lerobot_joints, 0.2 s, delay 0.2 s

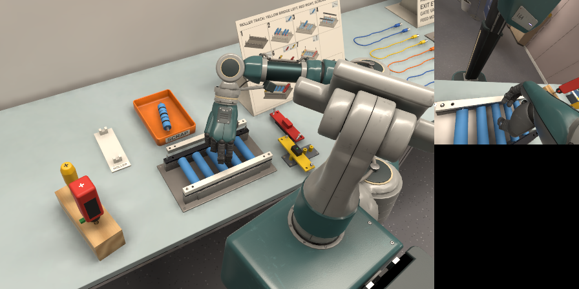R joints 83 56 -86 104 123 -88 -87, 412 -153 96, -1 -1 -100, -69 72 0, 30, tips 15 25 124, 24 69 126, 6 69 125, -10 40 66, -22 39 60. Torso joints 682. Base. Camera -61 294 865, 50 -43 -75, -61 -79 6
{"j1.pos": 83.1, "j2.pos": 56.1, "j3.pos": -86.1, "j4.pos": 104.2, "j5.pos": 122.5, "j6.pos": -87.6, "j7.pos": -86.6, "grip.pos": 31, "thumb_x.pos": 14.7, "thumb_y.pos": 24.5, "thumb_z.pos": 124.2, "index_x.pos": 23.6, "index_y.pos": 69.1, "index_z.pos": 125.9, "middle_x.pos": 6.4, "middle_y.pos": 69.5, "middle_z.pos": 125.4, "ring_x.pos": -10.0, "ring_y.pos": 40.0, "ring_z.pos": 65.6, "little_x.pos": -21.7, "little_y.pos": 38.8, "little_z.pos": 59.7, "t1.pos": 681.9, "forward.pos": 0.0, "left.pos": 0.0, "turn_left.pos": 0.0}

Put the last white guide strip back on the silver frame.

{"j1.pos": 83.0, "j2.pos": 65.8, "j3.pos": -86.6, "j4.pos": 107.9, "j5.pos": 115.7, "j6.pos": -64.5, "j7.pos": -54.5, "grip.pos": 31, "thumb_x.pos": 14.8, "thumb_y.pos": 24.1, "thumb_z.pos": 124.2, "index_x.pos": 23.7, "index_y.pos": 68.5, "index_z.pos": 125.9, "middle_x.pos": 6.3, "middle_y.pos": 69.0, "middle_z.pos": 125.3, "ring_x.pos": -10.0, "ring_y.pos": 40.0, "ring_z.pos": 65.8, "little_x.pos": -21.5, "little_y.pos": 38.8, "little_z.pos": 59.7, "t1.pos": 682.0, "forward.pos": 0.0, "left.pos": 0.0, "turn_left.pos": 0.0}
